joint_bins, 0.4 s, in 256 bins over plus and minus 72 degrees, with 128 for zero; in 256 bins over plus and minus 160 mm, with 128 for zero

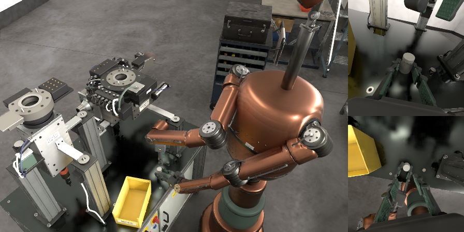R joints 94 -23 134 96 -78 -63 154, 459 -310 172, 0 0 -100, -58 -81 0, 50. L joints 53 -14 -114 19 -134 -26 35, 467 -319 24, 27 -87 -41, -96 -30 0, 37. Torso joints 658. Camera 894 564 1457, -37 -62 -69, -87 50 1

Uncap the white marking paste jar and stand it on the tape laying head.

128 128 128 128 128 128 128 92 134 146 141 162 142 142 103 59 128
